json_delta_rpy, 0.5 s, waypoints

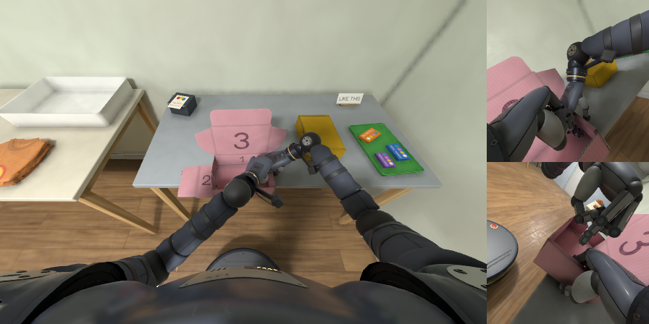R 478 -114 778, -2 12 -99, -14 98 12, 16, tips 15 33 123, 21 65 125, 5 63 125, -12 63 121, -27 63 109. L 439 -96 870, 32 -31 -90, -83 36 -42, 0, tips 21 -44 80, 18 -46 124, 6 -45 75, -10 -40 66, -22 -39 60. Base. Head 0 55. Camera 121 -1 1392, 57 0 -82, 0 -100 0

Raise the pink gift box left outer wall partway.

{"right": {"position": {"x": 0.1, "y": 1.4, "z": 68.2}, "rotation": {"roll": -0.1, "pitch": -0.1, "yaw": -0.2}, "grip": 0.33, "thumb": {"thumb_x": -0.2, "thumb_y": -10.5, "thumb_z": 1.9}, "index": {"index_x": -0.1, "index_y": 6.3, "index_z": 0.5}, "middle": {"middle_x": -1.0, "middle_y": 8.2, "middle_z": 0.7}, "ring": {"ring_x": 0.0, "ring_y": 9.4, "ring_z": 0.9}, "little": {"little_x": -1.0, "little_y": 11.7, "little_z": 1.0}}, "left": {"position": {"x": 17.8, "y": 62.9, "z": 12.8}, "rotation": {"roll": 14.0, "pitch": 15.2, "yaw": 3.1}, "thumb": {"thumb_x": -0.2, "thumb_y": -0.6, "thumb_z": 0.3}, "index": {"index_x": -0.2, "index_y": -1.1, "index_z": 0.7}, "middle": {"middle_x": 0.0, "middle_y": 1.0, "middle_z": -1.0}, "ring": {"ring_x": 0.0, "ring_y": 0.0, "ring_z": 0.1}, "little": {"little_x": 0.0, "little_y": 0.6, "little_z": 0.6}}}
